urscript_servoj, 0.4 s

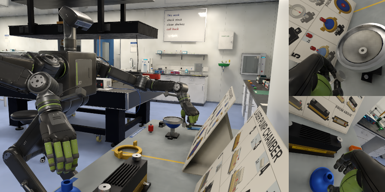R joints 55 103 -68 105 -115 49 -127, 387 -582 105, 1 1 -100, 82 -57 0, 41, tips 15 19 124, 21 75 125, 4 75 125, -12 75 122, -28 77 109. L joints 67 23 -63 58 77 -58 -24, 637 101 32, -1 -1 -100, -64 77 0, 0, tips 18 -36 106, 19 -53 108, 6 -44 65, -10 -41 58, -21 -41 53. Torso joints 377. Base. Camera 735 -1071 379, -27 95 -16, 96 28 2
servoj([0.9601, 1.7890, -1.1853, 1.8347, -2.0125, 0.8562, -2.2219]) # right
rq_move(147) # right
set_thumb([0.015, 0.019, 0.124]) # right
set_index([0.021, 0.075, 0.125]) # right
set_middle([0.004, 0.075, 0.125]) # right
set_ring([-0.012, 0.075, 0.122]) # right
set_little([-0.028, 0.077, 0.109]) # right
servoj([1.1620, 0.3956, -1.0999, 1.0189, 1.3499, -1.0171, -0.4154]) # left
rq_move(255) # left
set_thumb([0.018, -0.036, 0.106]) # left
set_index([0.019, -0.053, 0.108]) # left
set_middle([0.006, -0.044, 0.065]) # left
set_ring([-0.010, -0.041, 0.058]) # left
set_little([-0.021, -0.041, 0.053]) # left
set_torso([0.377])
set_base([0.000, 0.000, 0.0000])

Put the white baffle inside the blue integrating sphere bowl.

servoj([1.0659, 1.7875, -1.1343, 1.9584, -1.8851, 0.9528, -2.2582]) # right
rq_move(166) # right
set_thumb([0.015, 0.021, 0.125]) # right
set_index([0.021, 0.073, 0.125]) # right
set_middle([0.004, 0.073, 0.125]) # right
set_ring([-0.012, 0.074, 0.122]) # right
set_little([-0.028, 0.075, 0.109]) # right
servoj([1.2631, 0.4178, -1.0925, 1.0653, 1.3823, -1.1163, -0.3460]) # left
rq_move(254) # left
set_thumb([0.018, -0.039, 0.104]) # left
set_index([0.019, -0.051, 0.106]) # left
set_little([-0.021, -0.041, 0.052]) # left
set_torso([0.378])
set_base([0.000, 0.000, -0.0002])
